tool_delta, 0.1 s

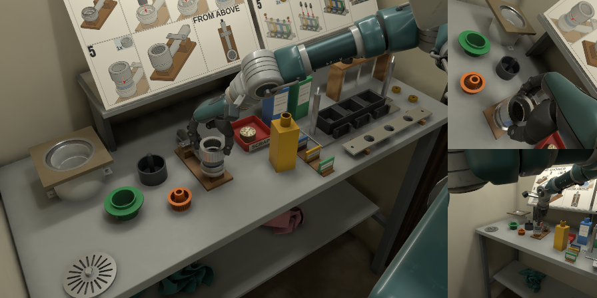R -44 578 678, -1 100 -1, -91 -1 41, 53, tips 15 11 124, 24 80 125, 6 79 125, -10 43 56, -22 41 51. Camera 680, -2 66 76, 100 3 0

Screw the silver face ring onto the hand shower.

R499501508500500500485t501520498i499491499m500490498r499499500l500500500
